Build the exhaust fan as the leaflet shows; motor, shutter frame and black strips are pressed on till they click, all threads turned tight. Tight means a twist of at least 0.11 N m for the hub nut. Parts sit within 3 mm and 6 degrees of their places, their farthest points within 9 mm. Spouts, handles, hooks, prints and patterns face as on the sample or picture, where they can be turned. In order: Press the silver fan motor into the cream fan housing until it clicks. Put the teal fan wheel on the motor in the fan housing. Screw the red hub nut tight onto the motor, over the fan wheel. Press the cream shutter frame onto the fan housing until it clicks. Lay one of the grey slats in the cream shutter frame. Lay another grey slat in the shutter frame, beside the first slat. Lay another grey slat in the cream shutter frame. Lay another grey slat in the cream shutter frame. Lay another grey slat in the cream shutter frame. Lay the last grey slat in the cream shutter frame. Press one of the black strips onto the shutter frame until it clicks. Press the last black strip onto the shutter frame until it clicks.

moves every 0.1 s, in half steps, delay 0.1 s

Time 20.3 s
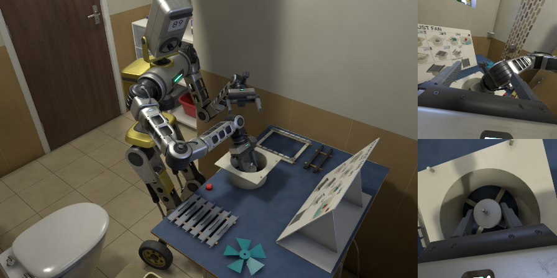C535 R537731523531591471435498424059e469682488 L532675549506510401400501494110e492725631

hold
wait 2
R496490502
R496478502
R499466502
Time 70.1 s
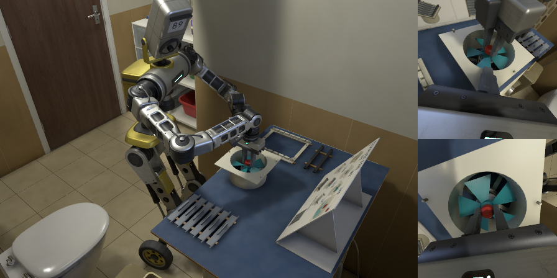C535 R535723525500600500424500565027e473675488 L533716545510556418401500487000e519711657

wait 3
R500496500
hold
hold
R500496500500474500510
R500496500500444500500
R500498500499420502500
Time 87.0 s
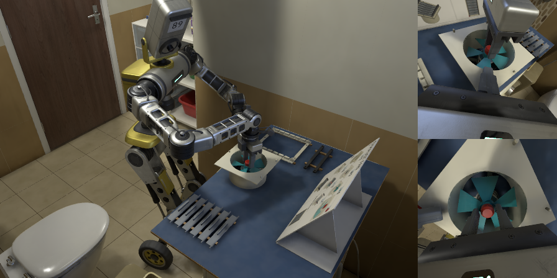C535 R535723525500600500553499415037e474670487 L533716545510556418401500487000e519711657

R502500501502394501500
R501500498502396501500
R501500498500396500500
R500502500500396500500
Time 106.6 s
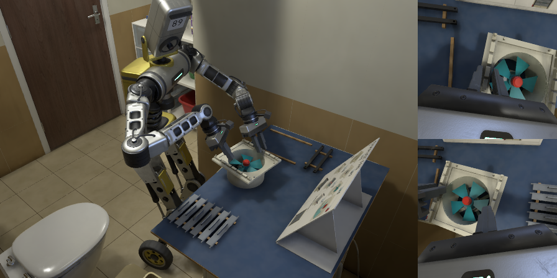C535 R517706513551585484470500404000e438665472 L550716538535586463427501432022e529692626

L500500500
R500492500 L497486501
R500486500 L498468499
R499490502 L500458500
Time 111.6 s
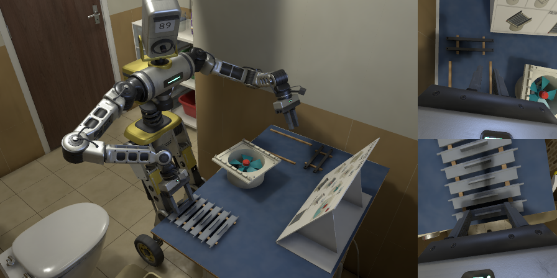C535 R472736478532592476439500421072e385668482 L585700556533586462424500435022e550684640

R500500500498502499500
hold
R500500500500500500500
hold
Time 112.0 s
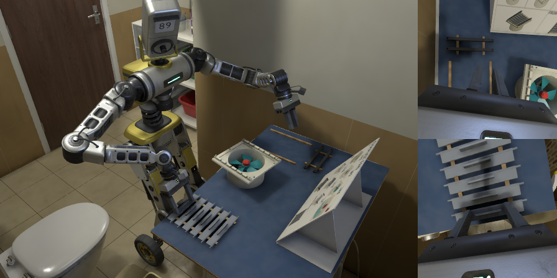C535 R472736478532591475439500421072e385668482 L585700556533586462424500435022e549684640

hold
R500498500500500500483
hold
hold
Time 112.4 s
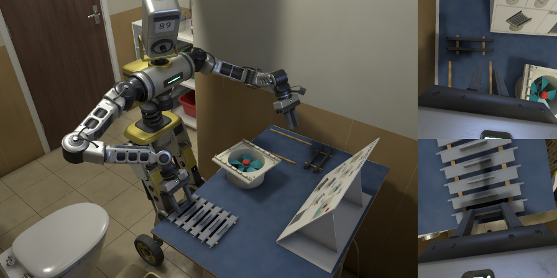C535 R472736478532591475439500421059e385668482 L585700556533586462424500435022e550684640

hold
R500496500
R502470501
R506440506
R517420522500502500500
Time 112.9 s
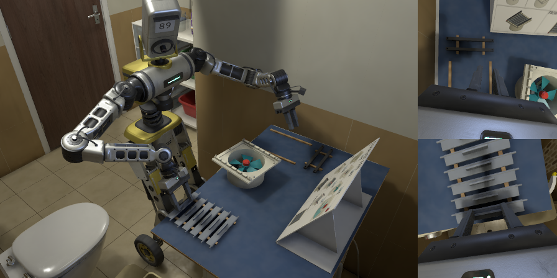C535 R473731478532591475439500421059e385668482 L585700556533586462424500435022e550684640

R529412536e536488487
R539412547500504500500e552486480
R545420553e571494480
R553440563500504500500e593500482
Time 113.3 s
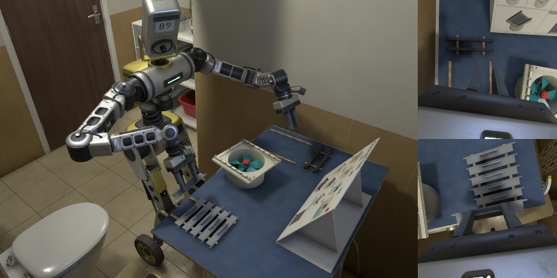C535 R478715485532591474437500422059e391665479 L585700556533586462424500435022e550684640

R561460572500506500500e612506486
R567480578500506500500
R571494580500506500500
R571500580500506500500
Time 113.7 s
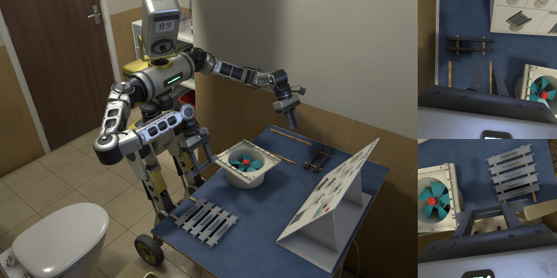C535 R491705501531591473434500425059e415666476 L585700556533586462424500435022e550684640

R570500582500506500500
R570500585500506500500e615498537
R571502583501506498500e609474545
R570502582501506498500e602472555
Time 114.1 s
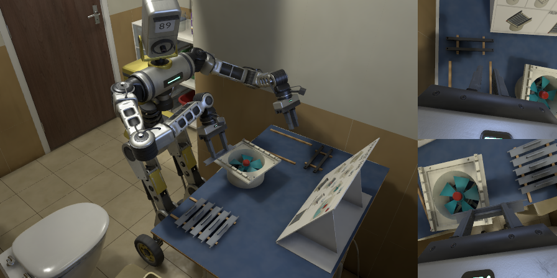C535 R507705519529591471431499428059e442667483 L585700556533586462424500435022e550684640

R566504580501506498500e590468557
R550522561500504500500e566482549
R531538538500502500500
R516534517
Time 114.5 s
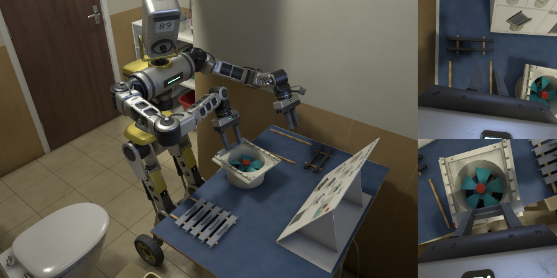C535 R520707535528591470427499431059e461661494 L585700556533586462424500435022e550684640

R504518505
R500506500
hold
R500502500
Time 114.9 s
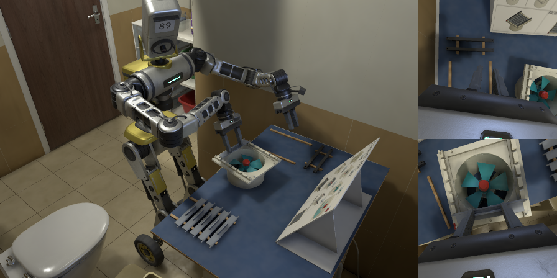C535 R522712537528591470427500431059e463664496 L585700556533586462424500435022e550684640

R500502500500502500500
hold
hold
R499504502
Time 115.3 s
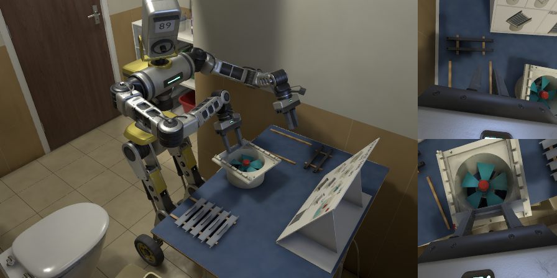C535 R522712537528591470427500432059e463664496 L585700556533586462424500435022e550684640

R499508502502500501500
R500512500
R500512500
R500512500500502500500
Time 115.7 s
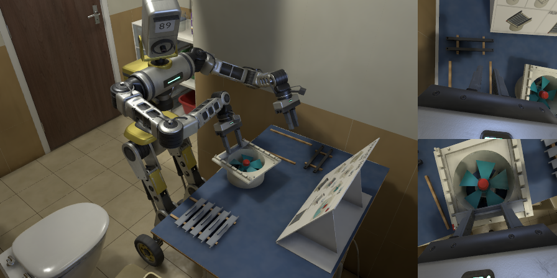C535 R522714537527592471427500432059e463665496 L585700556533586462424500435022e550684640

R500510500
R500506500
hold
hold
R500502500500500500513
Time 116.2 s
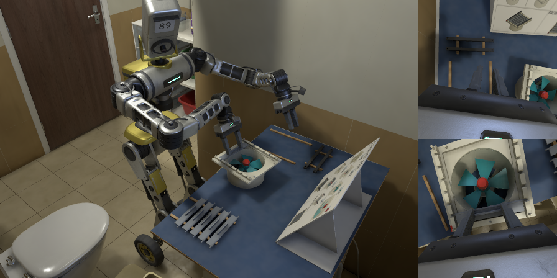C535 R522716537527591470426500433059e463666497 L585700556533586462424500435022e550684640

hold
hold
hold
R497486498
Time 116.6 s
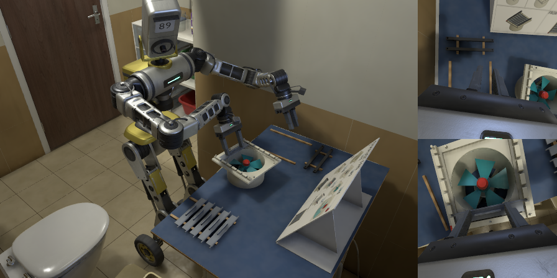C535 R522716537527591470426500433072e463666497 L585700556533586462424500435022e550684640

R494462491
R483454471499498497500
R463466442499496497500
R449482422498494499500
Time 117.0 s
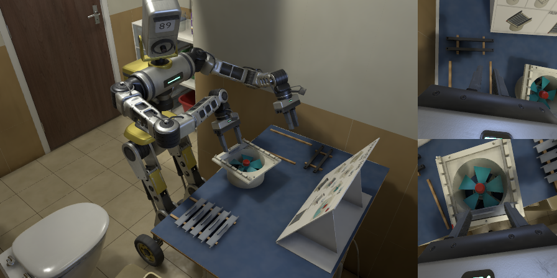C535 R519709533529591470427501432072e461663494 L585700556533586462424500435022e550684640

R444492415497492498500
R443496416497492498500
R443496416498494496500
R444496415498494496500
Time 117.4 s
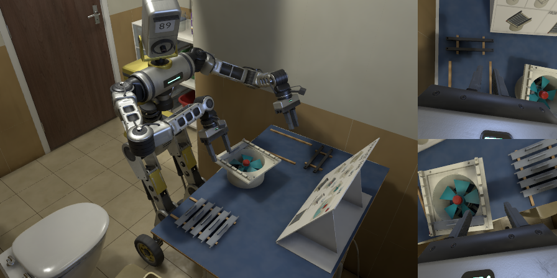C535 R507707515532590470431501428072e441661482 L585700556533586462424500435022e550684640

R444496415497494498500
R445502417497494498500e387490485
R445510417497494498500
R447524421497494498500
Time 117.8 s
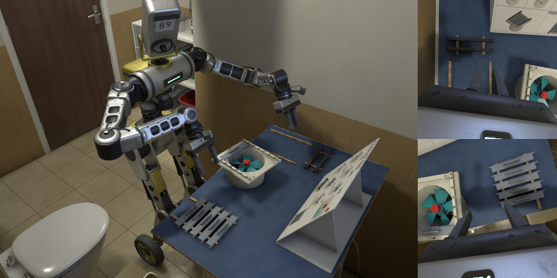C535 R496706498535589470434501425072e416661476 L585700556533586462424500435022e549683640

R450544428498494499500
R456560434498496499500
R461572441497496498500
R468572453
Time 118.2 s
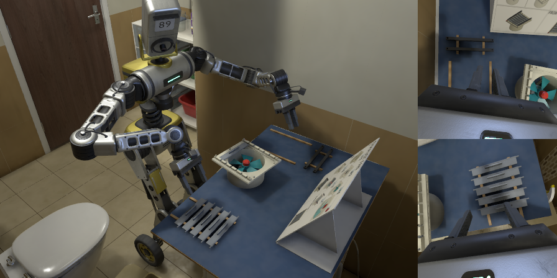C535 R484717480538587470438500422072e396662478 L585700556533586462424500435022e549683640

R473562463499498497500
R482544475
R491524488
R499510497
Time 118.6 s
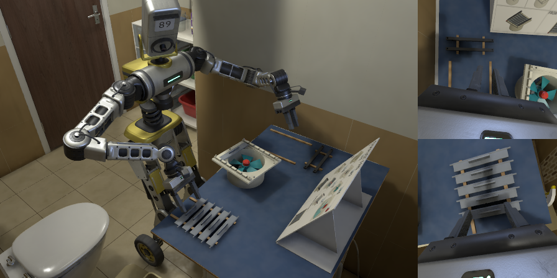C535 R479729474540587470439501421072e388664480 L585700556533586462424500435022e549683640

hold
R502502501
hold
R500500500
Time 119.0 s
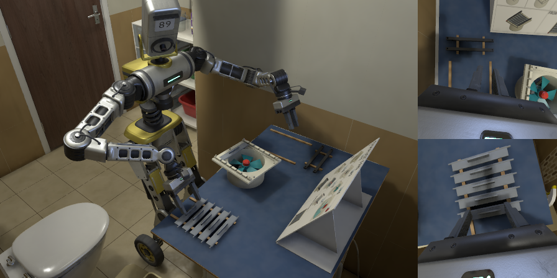C535 R479730473540587470439501421072e388664480 L585700556533586462424500435022e549683640

hold
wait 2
R500514500
R501530498499498502500
R500528500
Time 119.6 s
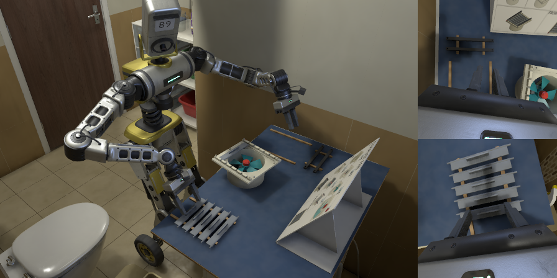C535 R479732473539587470439500421072e388665480 L585700556533586462424500435022e549683640

R500518500498500499500
R498508499
R500504500500500500500
R500500500
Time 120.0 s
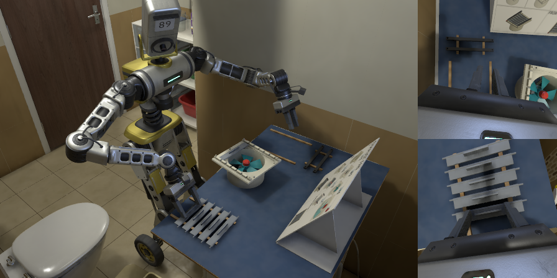C535 R479736473540586469439500421072e389666480 L585700556533586462424500435022e549683640

hold
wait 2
R500500500500500500483
hold
hold
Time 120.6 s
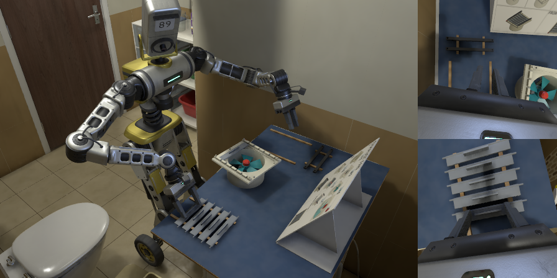C535 R479736473540587469439500420067e389666480 L585700556533586462424500435022e549683640

hold
R502484501
R502456504
R509428512
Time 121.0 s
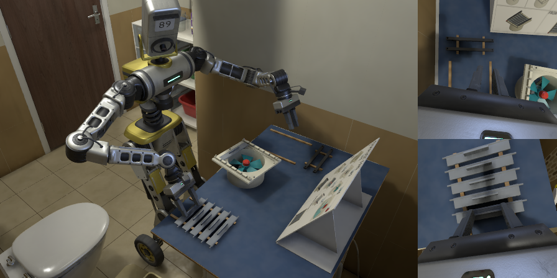C535 R479734473540587470439500420059e389666480 L585700556533586462424500435022e549683640

R521414527500502500500
R533410541500504500500
R540414550500504500500
R546428559500504500500e575488485
